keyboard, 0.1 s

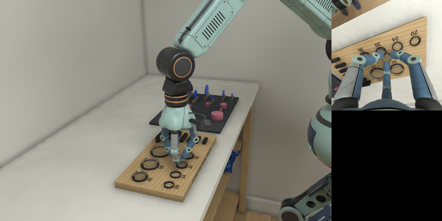R 16 441 759, 0 100 1, -95 1 -31, 19, tips 0 -17 147, 16 9 146, -15 9 147. Base. Camera 504, -2 38 93, 100 4 0

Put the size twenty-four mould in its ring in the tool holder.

> a3 f3 s9 x15
